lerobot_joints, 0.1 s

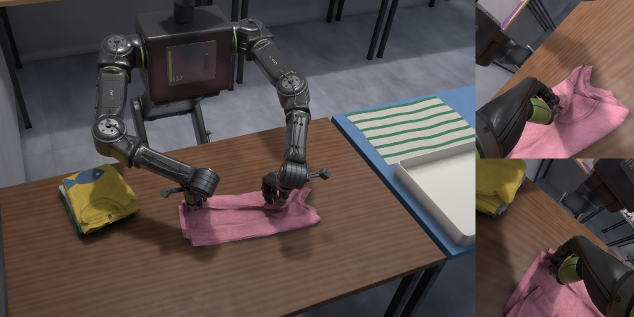R joints 77 19 -88 66 108 -105 -127, 450 -110 28, 2 2 -100, -100 6 -2, 0, tips 15 40 123, 21 54 125, 4 53 125, -13 49 122, -28 52 110. L joints 89 6 -111 36 117 -109 -160, 532 145 52, 6 0 -100, 99 -15 6, 0, tips 16 -39 124, 21 -53 125, 4 -51 125, -13 -48 122, -27 -49 109. Torso joints 333. Base. Camera 1398 -394 1138, -67 30 -68, 36 93 6
{"right_j1.pos": 77.3, "right_j2.pos": 19.2, "right_j3.pos": -87.8, "right_j4.pos": 66.3, "right_j5.pos": 108.4, "right_j6.pos": -105.4, "right_j7.pos": -127.3, "right_grip.pos": 0, "right_thumb_x.pos": 15.5, "right_thumb_y.pos": 39.6, "right_thumb_z.pos": 122.6, "right_index_x.pos": 20.5, "right_index_y.pos": 53.8, "right_index_z.pos": 124.6, "right_middle_x.pos": 4.1, "right_middle_y.pos": 53.1, "right_middle_z.pos": 124.6, "right_ring_x.pos": -12.6, "right_ring_y.pos": 49.2, "right_ring_z.pos": 121.9, "right_little_x.pos": -27.5, "right_little_y.pos": 51.5, "right_little_z.pos": 109.6, "left_j1.pos": 88.6, "left_j2.pos": 6.0, "left_j3.pos": -110.5, "left_j4.pos": 35.9, "left_j5.pos": 117.1, "left_j6.pos": -108.7, "left_j7.pos": -159.9, "left_grip.pos": 0, "left_thumb_x.pos": 16.3, "left_thumb_y.pos": -39.2, "left_thumb_z.pos": 123.7, "left_index_x.pos": 21.5, "left_index_y.pos": -53.5, "left_index_z.pos": 125.2, "left_middle_x.pos": 4.3, "left_middle_y.pos": -51.4, "left_middle_z.pos": 125.0, "left_ring_x.pos": -12.7, "left_ring_y.pos": -47.7, "left_ring_z.pos": 122.0, "left_little_x.pos": -27.1, "left_little_y.pos": -49.3, "left_little_z.pos": 109.1, "t1.pos": 333.3, "forward.pos": 0.0, "left.pos": 0.0, "turn_left.pos": 0.0}

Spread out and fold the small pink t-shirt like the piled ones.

{"right_j1.pos": 77.2, "right_j2.pos": 18.9, "right_j3.pos": -87.9, "right_j4.pos": 65.3, "right_j5.pos": 108.2, "right_j6.pos": -105.6, "right_j7.pos": -128.1, "right_grip.pos": 1, "right_thumb_x.pos": 15.8, "right_thumb_y.pos": 44.9, "right_thumb_z.pos": 120.9, "right_index_x.pos": 20.2, "right_index_y.pos": 48.9, "right_index_z.pos": 122.7, "right_middle_x.pos": 4.2, "right_middle_y.pos": 52.9, "right_middle_z.pos": 123.5, "right_ring_x.pos": -12.6, "right_ring_y.pos": 49.1, "right_ring_z.pos": 121.9, "right_little_x.pos": -27.6, "right_little_y.pos": 51.5, "right_little_z.pos": 109.6, "left_j1.pos": 88.6, "left_j2.pos": 6.4, "left_j3.pos": -113.4, "left_j4.pos": 37.4, "left_j5.pos": 119.4, "left_j6.pos": -106.0, "left_j7.pos": -160.0, "left_grip.pos": 0, "left_thumb_x.pos": 16.6, "left_thumb_y.pos": -48.4, "left_thumb_z.pos": 120.5, "left_index_x.pos": 20.9, "left_index_y.pos": -47.9, "left_index_z.pos": 123.1, "left_middle_x.pos": 4.7, "left_middle_y.pos": -49.0, "left_middle_z.pos": 124.2, "left_ring_x.pos": -12.7, "left_ring_y.pos": -48.3, "left_ring_z.pos": 122.0, "left_little_x.pos": -27.0, "left_little_y.pos": -49.3, "left_little_z.pos": 109.1, "t1.pos": 333.6, "forward.pos": 0.1, "left.pos": 0.1, "turn_left.pos": 0.0}
